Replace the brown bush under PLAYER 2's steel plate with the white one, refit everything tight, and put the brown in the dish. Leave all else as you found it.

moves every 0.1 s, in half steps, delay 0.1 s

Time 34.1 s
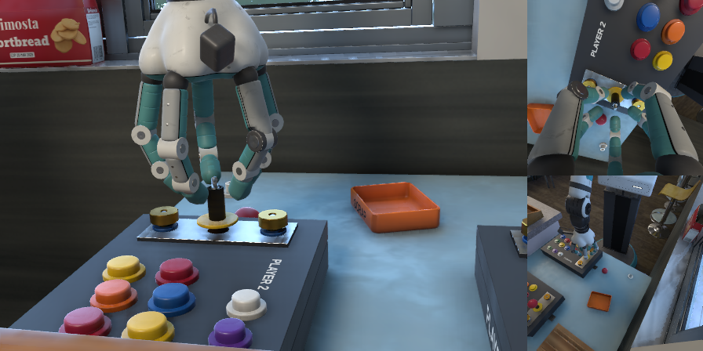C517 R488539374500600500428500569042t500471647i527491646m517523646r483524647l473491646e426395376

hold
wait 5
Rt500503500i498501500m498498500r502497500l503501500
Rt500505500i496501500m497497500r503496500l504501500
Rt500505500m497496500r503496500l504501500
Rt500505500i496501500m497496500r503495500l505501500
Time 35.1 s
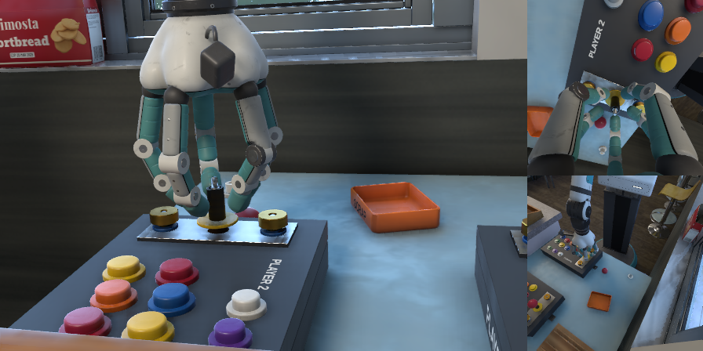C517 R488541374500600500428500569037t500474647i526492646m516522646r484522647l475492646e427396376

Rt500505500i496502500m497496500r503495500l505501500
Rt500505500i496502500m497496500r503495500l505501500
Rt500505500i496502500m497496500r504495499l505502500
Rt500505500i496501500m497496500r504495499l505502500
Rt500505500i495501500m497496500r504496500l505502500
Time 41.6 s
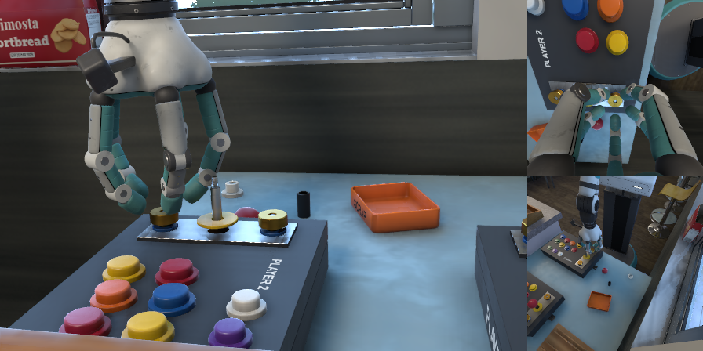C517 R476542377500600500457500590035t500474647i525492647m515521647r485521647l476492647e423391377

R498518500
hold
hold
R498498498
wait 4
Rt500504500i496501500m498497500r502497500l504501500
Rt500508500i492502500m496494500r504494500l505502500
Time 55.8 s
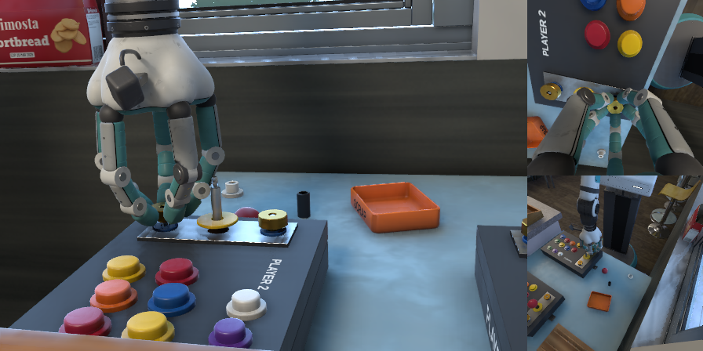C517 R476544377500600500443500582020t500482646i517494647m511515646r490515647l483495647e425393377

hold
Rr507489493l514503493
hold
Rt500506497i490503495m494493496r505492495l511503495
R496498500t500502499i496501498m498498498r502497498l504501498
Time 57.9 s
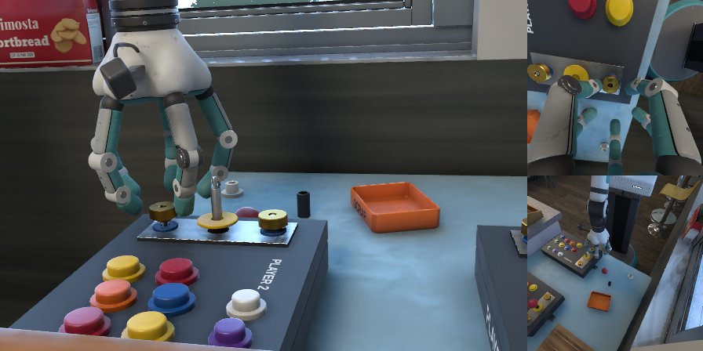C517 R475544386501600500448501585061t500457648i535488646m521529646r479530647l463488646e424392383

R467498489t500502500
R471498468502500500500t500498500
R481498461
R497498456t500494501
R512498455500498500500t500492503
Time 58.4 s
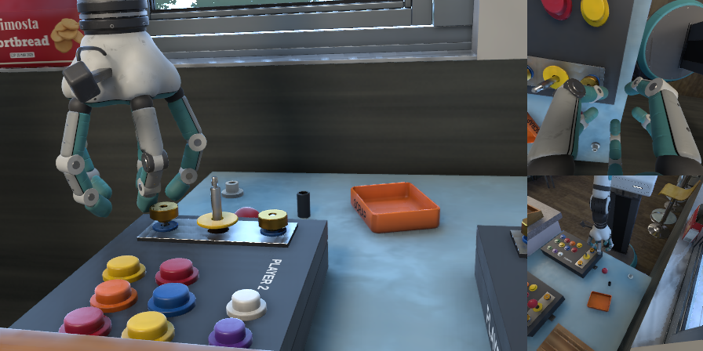C517 R467544385500600500448500585053t500470644i535488646m521529646r479530647l465489646e422390382

R529500466500490500500t500492502
R534500477500480500500t500496501
R531500486500478500500t500501500
R525498488500482498500
R513498493500490498500
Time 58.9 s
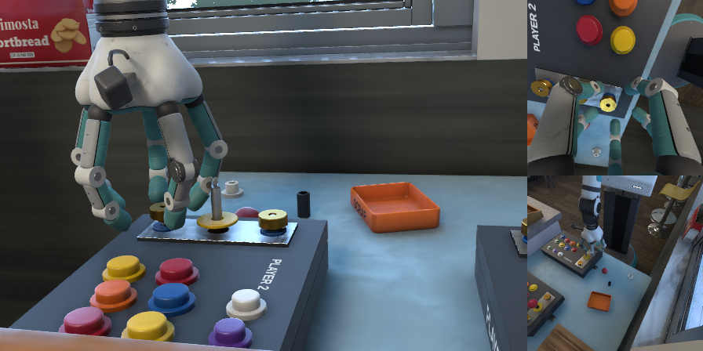C517 R474544378500600500439499579059t500461647i535488646m521529646r479530647l465489646e424392378

hold
hold
Rt500502500i499501500m499499500r501498500l501500500
Rt500505500i496502500m498497500r503495500l504501500
Rt500505500
Rt500505500i496501500m498497500r503495500l504501500
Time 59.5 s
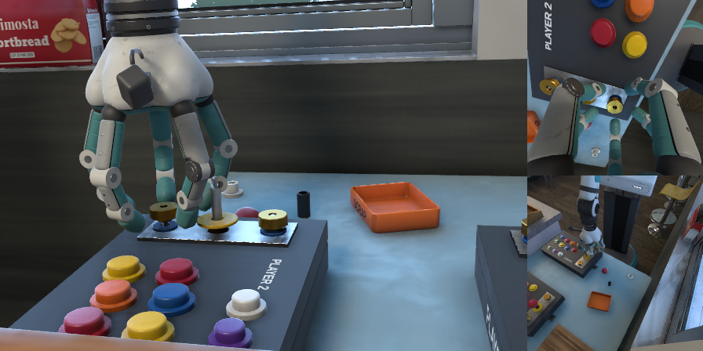C517 R476544377500600500435500576054t500465647i534489646m521529646r480528647l466489646e425393377

Rt500505500i496501500m497497500r504496500l504501500
Rt500505500i496501500m497497500r504496500l504501500
Rt500505500i496501500m498497500r504495500l504502500
Rt500505500i496501500m498496500r503495500l504502500
Rt500505500i496501500m498496500r503495500l504502500
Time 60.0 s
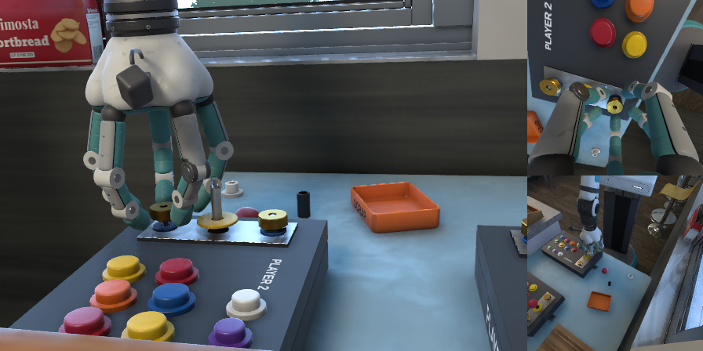C517 R476544377500600500435500576039t500473647i528491646m517524646r485521647l472491646e425393377

Rt500505500i496501500m497496500r503495500l504501500
Rt500505500i495502500m497496500r504495499l505501500
Rt500505500i495502500m497496500r504495499l505501500
Rt500506500i495502500m497496500r504495500l505501500
Rt500500499i495501500m497496500r500499499l505502500
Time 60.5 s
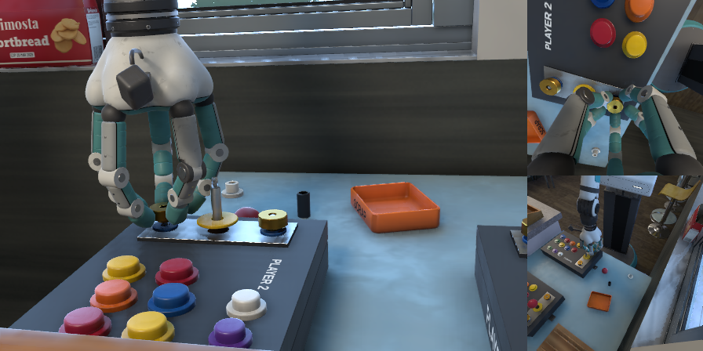C517 R476544377500600500435500576024t500480647i522493647m514518647r489515647l478493647e425393377

Ri495501500m497496500l505502500
R498500498i500500499m497496500l505502500
Rt500504499i497501498m499498499r503495498l503501498
Rt500508498i492503496m496494496r506491496l507502496
Rt500510496i487504494m493491493r509488494l512504493
Rt500510495i487504493m492490493r509488493l512504493
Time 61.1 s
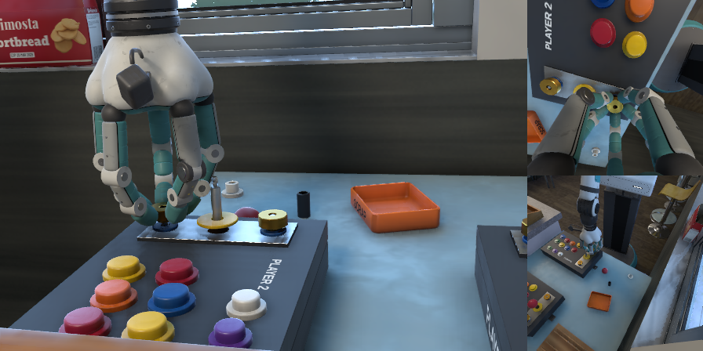C517 R476544377500600500435500576020t500482647i519494647m511515647r490514647l482494647e425393377

hold
R498496498
R498492498m493491494r509488492
hold
hold
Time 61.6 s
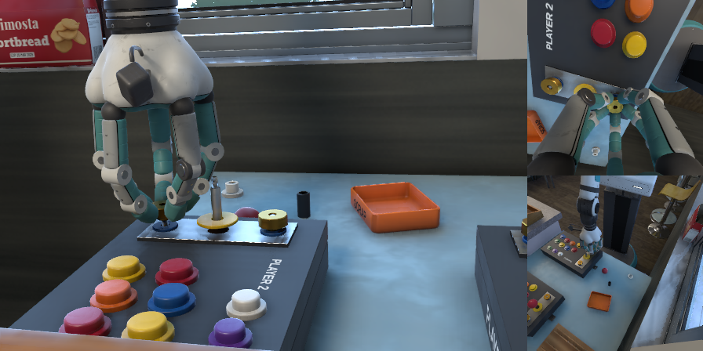C517 R476544377500600500435500576019t500482647i518495646m511514646r490514647l483495646e424393377

hold
R498486498
R498476498
R498468500500504500500i488503494l511502494
R498468506500512500500
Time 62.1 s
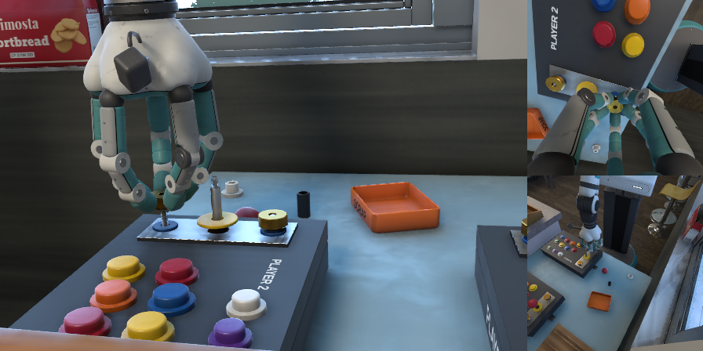C517 R475540377500600500435500576019t500482647i518495646m511514646r490514647l483495646e423391377

R496472528500530500500
R492480551500548500500
R490492575500564502500
R489504589500574500500
R487524591500580500500t500510495m492492495l510503495
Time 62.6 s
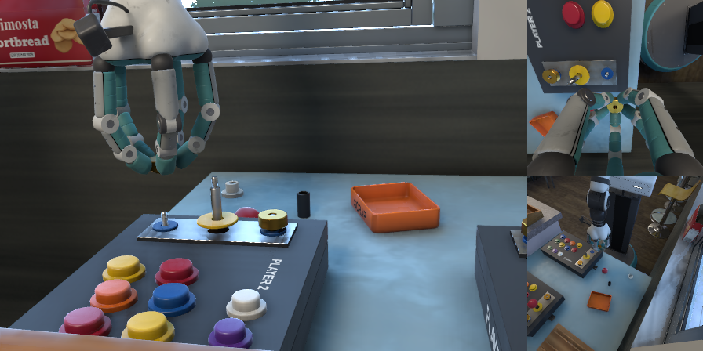C517 R474536390500600500471500596019t500482647i518495646m511514646r490514647l483495646e419388383

R487546583502582500500
R491566563502570500500
R495578539502554500500i488502494m493492494r510488491l510502495
R495570518502534500500
R496552504502518500500
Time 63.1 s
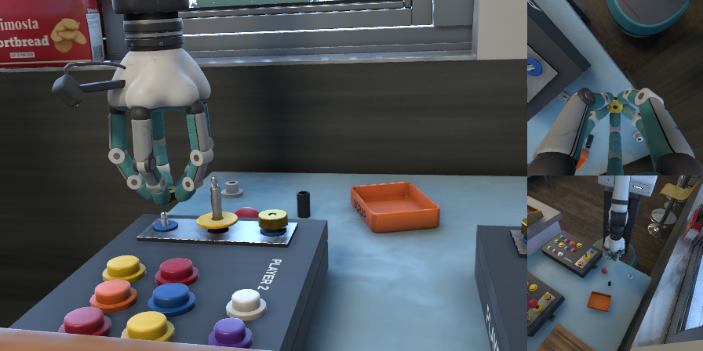C517 R472552407500600500531500595019t500482647i518494646m511514646r490514647l483495646e426397395

R498534500500508498500
R498524498
R498512498
hold
hold
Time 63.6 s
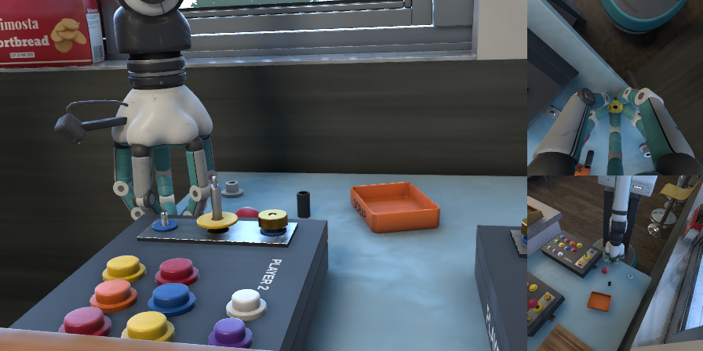C517 R472559407500600500536500593019t500482647i518494646m511514646r490514647l483495646e431403397

Rt500509495i490502495m494494496r508490493l508502496
Rt500503499i496501499m498498499r503496498l503501499
Rt500499500i501500500m501500500r499500500l499500500
hold
Rt500499500m500500499r500500499
Rt500499500i501500500m500501500r500501500l499500500
Rt500497500i502499500m501502500r499502500l497499500
Rt500494500i506497500m504506500r495506500l494498500
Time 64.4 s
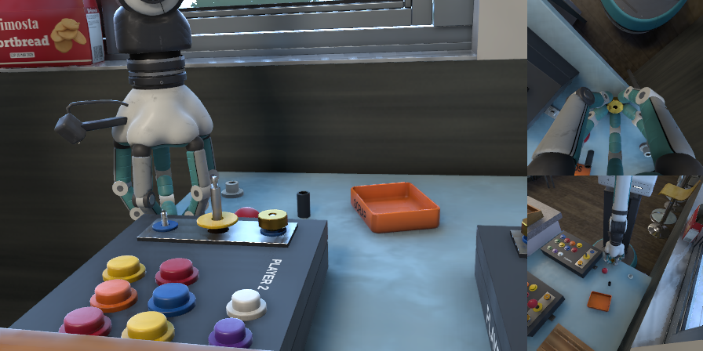C517 R472559407500600500536500593023t500480647i520494647m512516646r489515647l481494647e431403397

Ri505498500m503505500
Ri503499500m502503500r497504500
Rl499499500
hold
hold
R498488498
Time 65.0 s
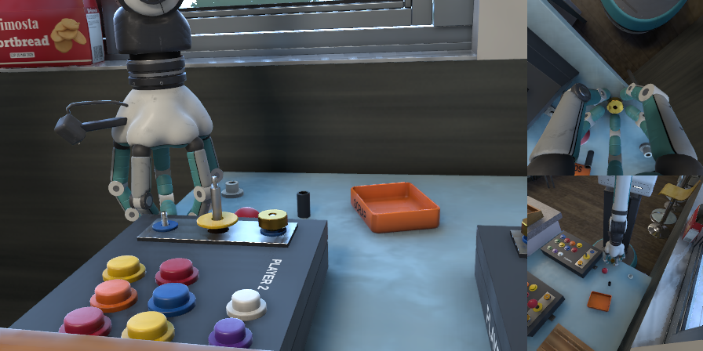C517 R472559407500600500536500593035t500474647i525492647m515520646r485521647l476492647e431403397

R498476498
R500458496502506500500
R504442494502512500500
R513424481500524500500
R521414466500538500500
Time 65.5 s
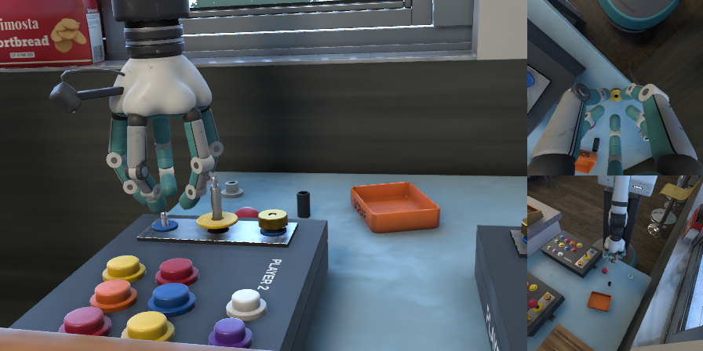C517 R473549407501600500541499591035t500474647i525492647m515521646r485521647l476492647e427398395

R538420445500550502500
R551434430500560502500
R562456419500564500500
R565472413500564500500
R565486411500564500500
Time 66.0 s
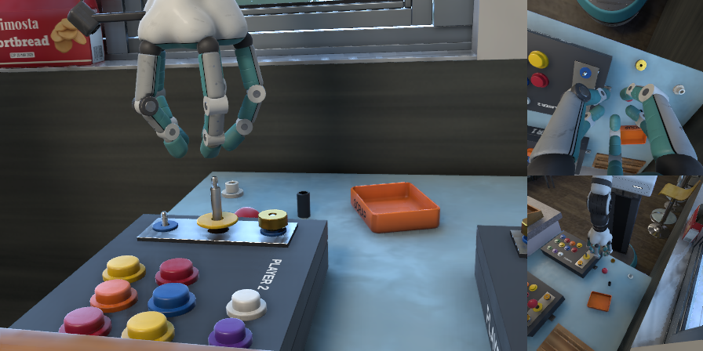C517 R486533390500600501581500559035t500474647i525492647m515521646r485521647l476492647e421390385

R561496413498560500500
R550508428498552500500
R538518447500542498500
R520530470500526498500
R507536489
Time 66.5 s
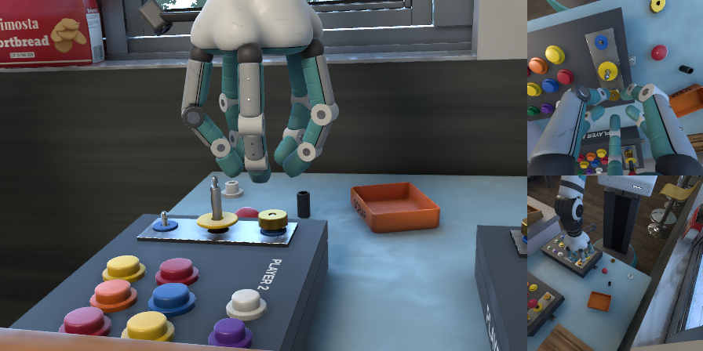C517 R500534371500600500599500515035t500474647i525492647m515521646r485521647l476492647e429397375

R500540498500502500500
R498540500
R498534500
R498524500
R498514498
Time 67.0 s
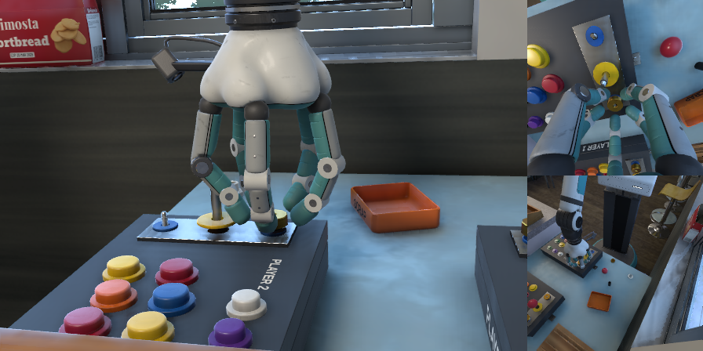C517 R500545371500600500599500513035t500474647i525492647m515521646r485521647l476492647e434404374

hold
hold
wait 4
Rt500504500i497501500m498498501r502497500l503501500
Rt500506500i493502500m496495501r504494500l507502500
Rt500506500i491503500m494493500r504494500l509503500
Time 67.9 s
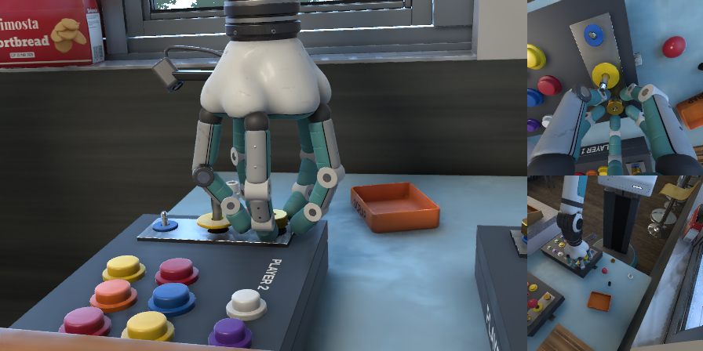C517 R500546371500600500599500513034t500475647i524492647m515520647r485521647l476492647e435405374

Rt500506499i495502499m496495499r504495499l505502499
Rt500506499i494502499m497495499r504495499l503501499
Rt500506497i492503495m495492495r505493495l509503495
Rt500513492i480506488m487483487r512484488l520507488
Rt500520486i471509479m482475478r518476479l529510479
R498496498500494500500t500520486i471509479m482475478r518476479l530509478
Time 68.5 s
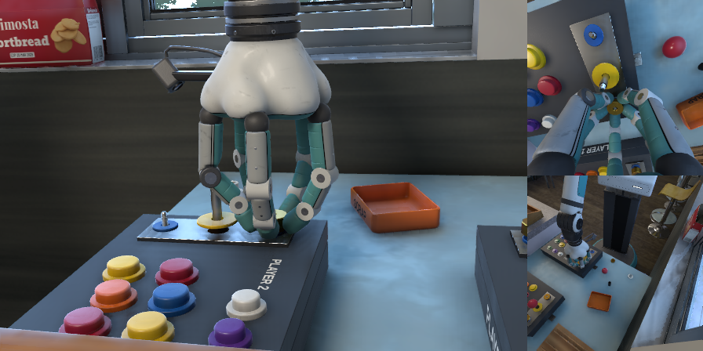C517 R500546371500600500599500513019t500483646i517495646m511514647r489514646l482494647e435405374

R498496498500482498500t500520487m482476479l529508479
R498496500500464498500i472507480r518477480
R498494500500442500500
R498496498500436500500
R498496498500450500500
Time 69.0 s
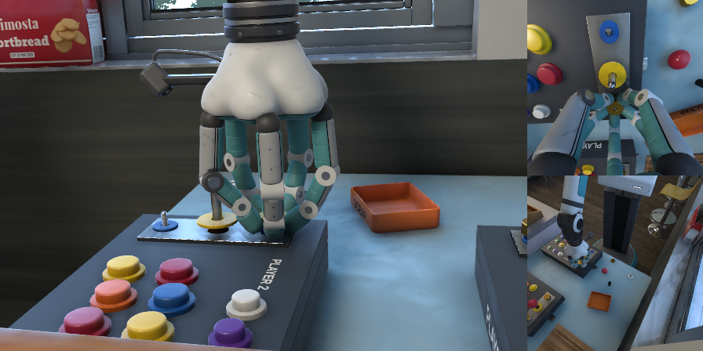C517 R500546371500600500595500532018t500483645i517496646m510514646r489513646l483495646e435405374

R498494498500468500500
hold
hold
Ri472506480m481477479r519478480l529507480
hold
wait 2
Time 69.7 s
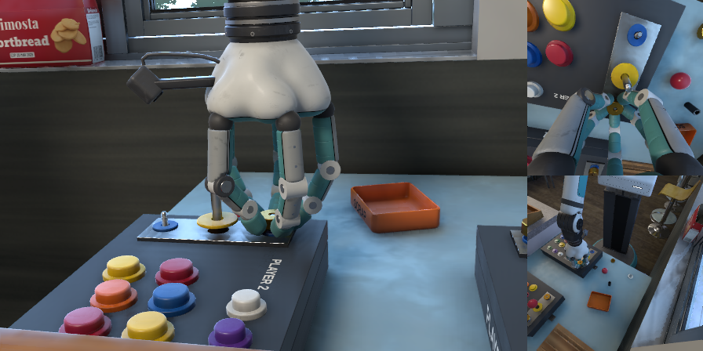C517 R500546371500600500580500561018t500483645i517496646m510514646r489513646l483495646e435405374

R498492498
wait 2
R498492500t500511494i483503490m489486490r512487490l517504490
R498492502500502500500t500501499i498500499m499499499r501499499l502500499
R498490502500504500500t500499500i501500500m500501500r500501500l499500500
R498492502500506500500m500501500
R500492506500506500500t500500499i500500499m500500499r500500499
R503494508500508500500t500500499i501500499m501501499r500500499l501500499
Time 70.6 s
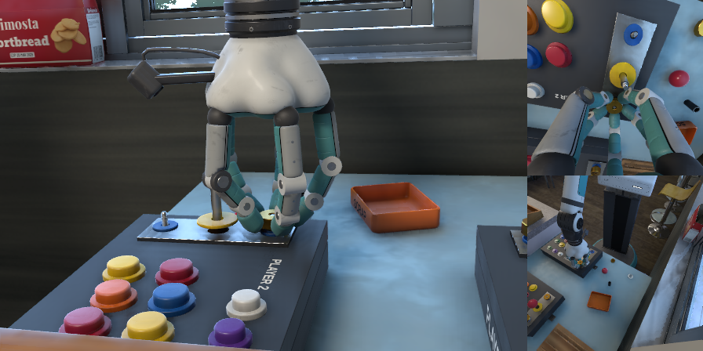C517 R500545371500600500582500558022t500480646i518495646m511515647r488515647l480494647e434404374

R505496516500508500500t500497499i504499500m503503500r498503500l498499499
R506496522500508500500t500493499i508497501m506507501r496507500l494498498
R508496527500506498500t500490499i511496501m507509501r494510501l491497498
R510498527500504498500t500488498i512495500m507510500r493510500l489497497
R514500505t500489499i510496501m506509500r494509501l490498498
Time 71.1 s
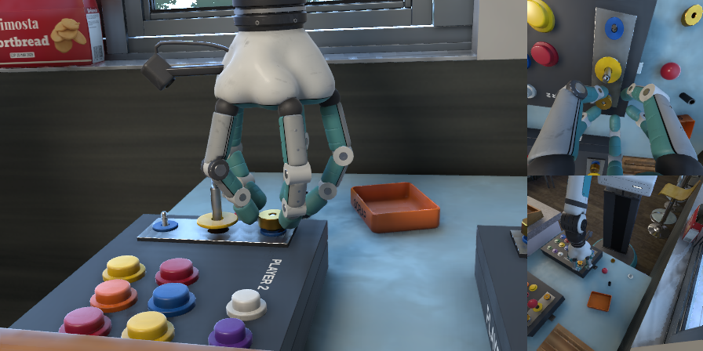C517 R502544376501600500585500553043t500468646i527492646m517523647r483523646l468489647e435405377

R518500478t500495500i506497500l494499499
R528498470t500501501r498503500l499500501
R536498477t500504501l502501502
R544498493t500507500i501500500l503501501
R541500509t500511498
